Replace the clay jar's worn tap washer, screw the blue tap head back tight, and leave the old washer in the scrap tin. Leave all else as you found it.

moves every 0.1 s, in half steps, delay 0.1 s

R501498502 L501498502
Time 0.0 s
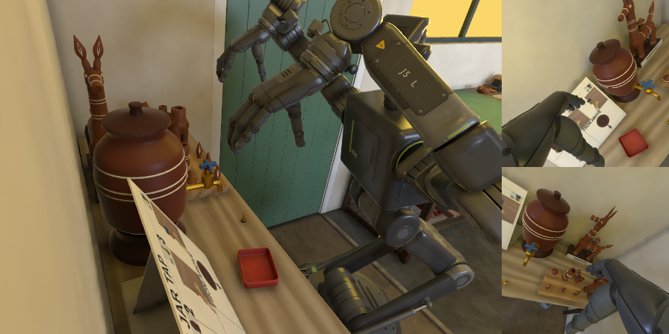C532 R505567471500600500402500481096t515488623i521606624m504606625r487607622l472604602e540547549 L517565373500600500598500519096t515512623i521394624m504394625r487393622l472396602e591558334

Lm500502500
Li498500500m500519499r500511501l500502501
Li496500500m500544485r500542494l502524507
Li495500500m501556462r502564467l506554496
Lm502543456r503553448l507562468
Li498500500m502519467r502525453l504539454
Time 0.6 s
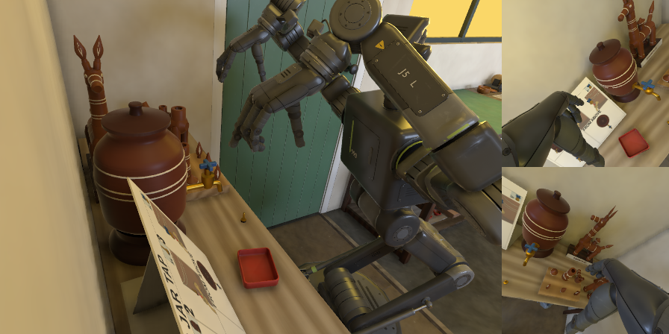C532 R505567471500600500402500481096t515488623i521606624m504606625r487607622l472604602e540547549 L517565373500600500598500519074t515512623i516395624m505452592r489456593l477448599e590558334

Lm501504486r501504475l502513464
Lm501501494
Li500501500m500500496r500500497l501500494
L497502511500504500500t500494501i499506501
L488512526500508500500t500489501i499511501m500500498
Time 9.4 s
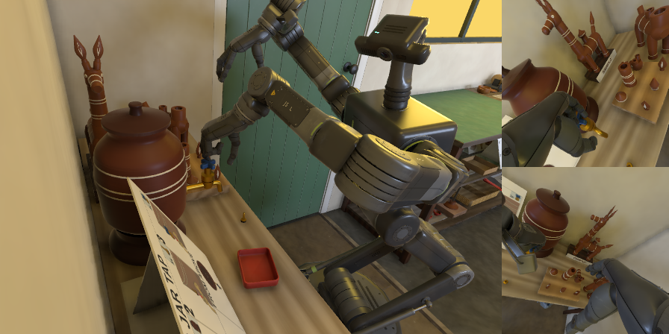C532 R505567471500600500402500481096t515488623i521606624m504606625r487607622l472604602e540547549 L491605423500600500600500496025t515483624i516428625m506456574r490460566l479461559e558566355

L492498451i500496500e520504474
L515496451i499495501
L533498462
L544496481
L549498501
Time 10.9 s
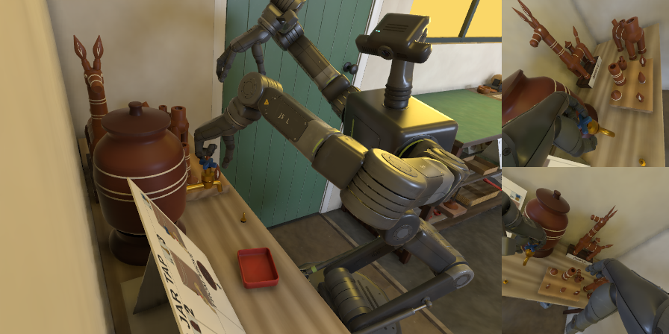C532 R505567471500600500402500481096t515488623i521606624m504606625r487607622l472604602e540546549 L489604419500600500593500464027t515483624i516426626m506456574r490460566l479461559e560571349

L493496492501540502500i499497500
L495496508500542500500
L497498511500532500500
L501498509500518500500i500501500
L502498503
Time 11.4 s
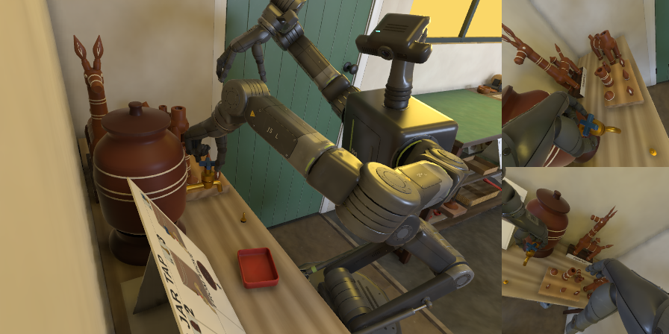C532 R505567471500600500402500481096t515488623i521606624m504606625r487607622l472604602e540546549 L487604419500600500580500440028t515483624i515423626m506456574r490460566l479461559e559575349

hold
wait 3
L504498500
hold
L504496500
hold
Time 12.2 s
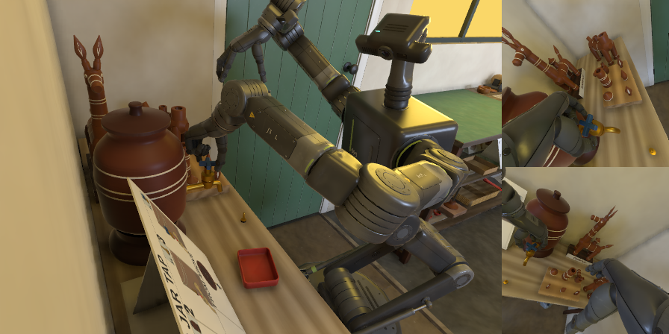C532 R505567471500600500402500481096t515488623i521606624m504606625r487607622l472604602e540546549 L488604419500600500579500439028t515483624i515423626m506456574r490460566l479461559e559575349

hold
hold
L501498502500508500500t500497500i500504500
L499500503498514501500t500495500i500506500
Li500506500
L500498500500500500500t500496500i500506500
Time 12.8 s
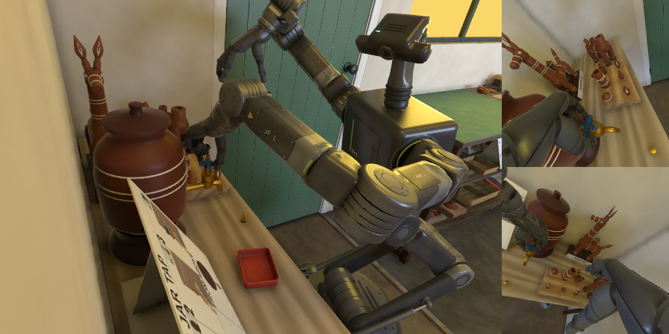C532 R505567471500600500402500481096t515488623i521606624m504606625r487607622l472604602e540546549 L487604419500600499575500434022t515479624i515428626m506456574r490460566l479461559e558576349

L502496499500492500500t500496500i500506500
L502496499500490500500i500506500e505492497
L503498501501490502500t500496500i500506500e505490497
L503498501500488500500t500496500i500507500
L503498501500488500500t500496500i500507500
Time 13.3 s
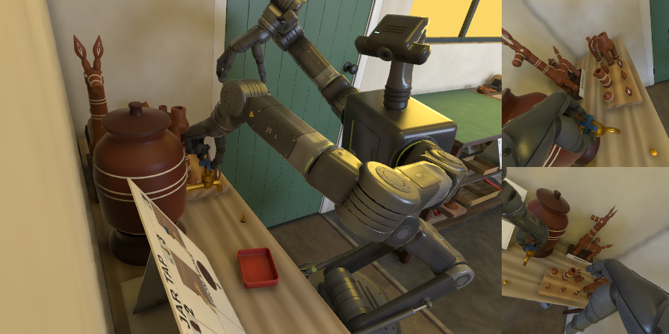C532 R505567471500600500402500481096t515488623i521606624m504606625r487607622l472604602e540547549 L487604419500600500580500440012t515474624i515436626m506456574r490460566l479461559e559574349

L503496501500488500500t500496500i501507500
L503498501500486500500t500496500i500502499
L502498499500480500500t500497499i501507498
L503500501500460500500t501493498i501511496m500500498r500500498l500499499
L503498501500438500500t502491497i502512496m500500497r500500497l501500497
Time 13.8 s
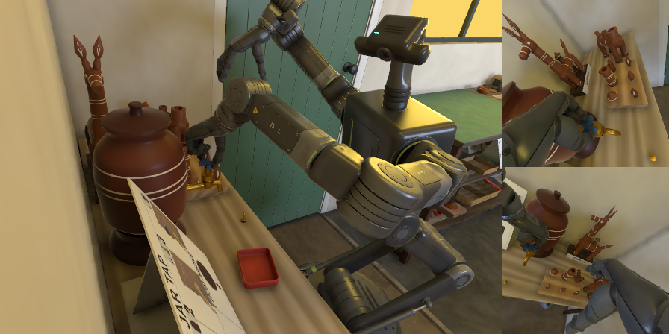C532 R505567471500600500402500481096t515488623i521606624m504606625r487607622l472604602e540547549 L487604419500600500589500455008t514471624i515440626m506456574r490460566l479461559e559572350

L504498500500424500500t502493498i502510497l501499497
L504498500500422500500t502492498i502511497m500500497r500500497e490458534
L504498500498422501500t502491498i502512496m500500497r500500497l501500498
L503496501498428501500t502489498i502513496m500500497l500500498
L504494502500450500500t502488497i502514495m500500497r500500497l500500498
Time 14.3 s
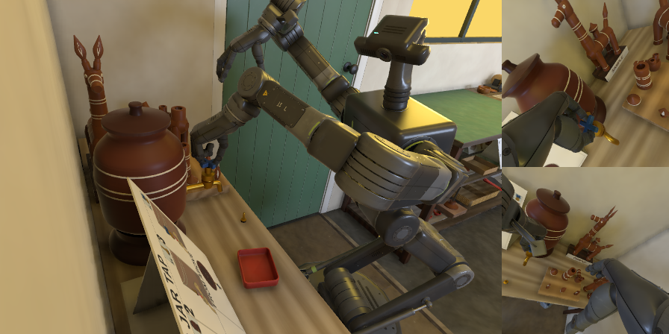C532 R505567471500600500402500481096t515488623i521606624m504606625r487607622l472604602e540547549 L487604419500600500599500516007t515471624i516441626m506456570r491460561l479461555e557563357

L503490501500478500500m500500497l500500498
L503482501t501490497i501511496m500500497r499500497l500499498
L503474501t501494498i501507498m500500497r499499498l500499498
L503470501t501495499i501506499m500500497
L502470499m500500499r500498500l500499500
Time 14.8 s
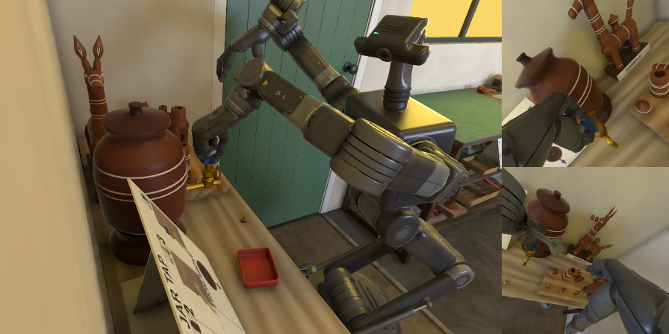C532 R505567471500600500402500481096t515488623i521606624m504606625r487607622l472604602e540547549 L487600419500600500597500526008t515472624i516441626m506456565r490459558l479459552e556560360

L506468494t501493499i501507498
L510468485t501491498i501509497r500499500
L522484463t501490497i501510496m500499499r500499499l500500499e523494472
L532508444500502500500t501488497i502511496m500499498r500499498e538506447
L538538431t501487496i502512496
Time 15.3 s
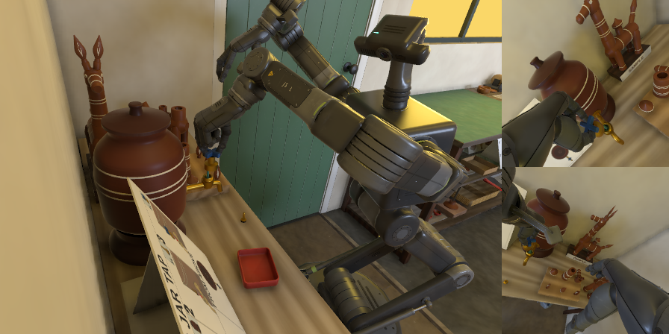C532 R505567471500600500402500481096t515488623i521606624m504606625r487607622l472604602e540546549 L491596413499600500597501526008t516471624i516442626m506455564r490457557l478459552e561559355

L535566435500502500500l500499499
L527590451t501489497i502510497
L519606470499502498500t501494499i501507498
L516608484t500495499i500506498m500501501r500500501l501501501e506548475
L513602487500502500500i500506498m500501502r500501502l501501502e503544482
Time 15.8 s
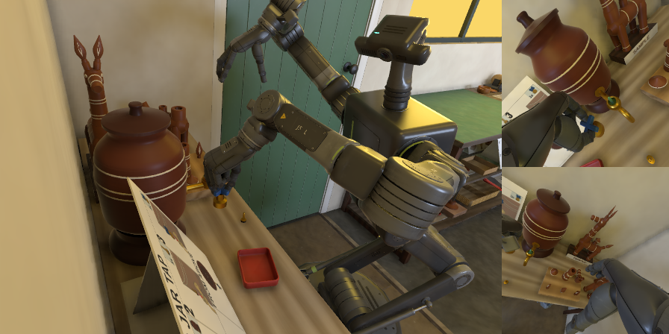C532 R505567471500600500402500481096t515488623i521606624m504606625r487607622l472604602e540547549 L496618402500600500597500524008t516471624i516441626m506455563r490457556l478458551e566570343

L511590491500502500500e502538485
L509578492500502500500
L505562497t501493498m500500501
L503552498t501494498
L502536499
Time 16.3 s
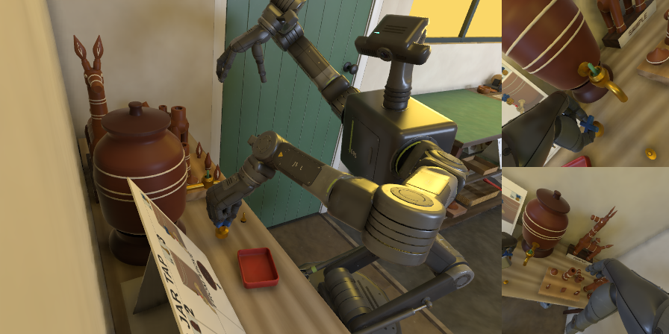C532 R505567471500600500402500481096t515488623i521606624m504606625r487607622l472604602e540547549 L498636401500600500597500523008t516471624i516441626m506456565r490458558l478459553e566579341

L502524499t500495499
L503510501
L503504501
hold
hold
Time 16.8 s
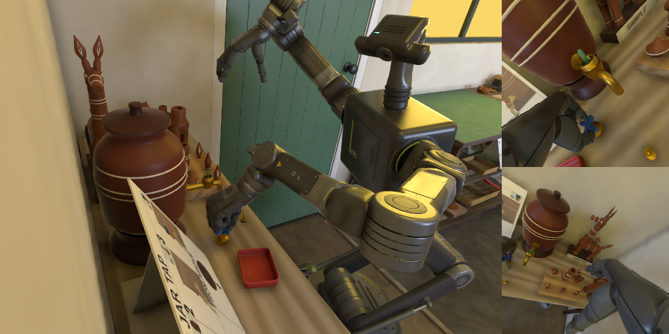C532 R505567471500600500402500481096t515488623i521606624m504606625r487607622l472604602e540547549 L498640401500600500597500523008t516472624i516441626m506456565r490458558l478459553e566581341

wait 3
L501496502
hold
hold
L500496500500502500500t500497499i500503499
L500496500500504500500t500501500i500501500
Li500499500
L503498501501502502500t500502500i500498500
L503496501t500502500i500497500
